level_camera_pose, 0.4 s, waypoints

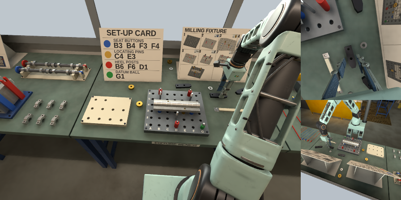R 393 581 537, 1 100 0, 6 0 100, 40. Base. Camera 625, 0 77 63, 100 0 0
R598645384501600500506500600040 B500500500

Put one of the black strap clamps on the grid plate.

R598650385501600501507499600035
